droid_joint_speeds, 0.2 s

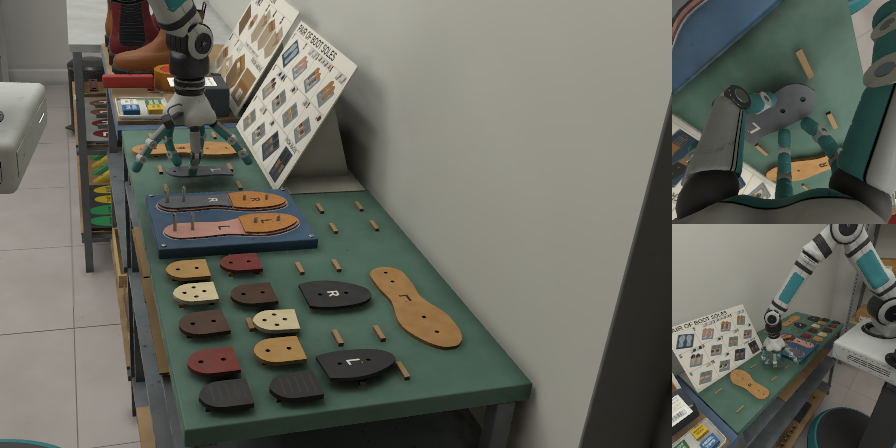R joints -41 32 116 0 32 -60, 416 308 42, 0 0 -100, -20 98 0, 44, tips 0 -28 147, 110 -36 130, 17 26 146, -18 25 147, -112 -37 129. Torso joints 719. Base. Camera 393 -1233 641, 19 89 -42, 98 -18 8

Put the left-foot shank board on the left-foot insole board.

[0.16, -0.38, 0.22, 0.00, 0.17, -0.14, 0.82, 0.000, 0.000, 0.000, 0.000, 0.000, 0.000, 0.000, 0.000, 0.000, 0.000, 0.000, 0.000, 0.000, 0.000, 0.000, 0.000, 0.000, 0.000, 0.00]
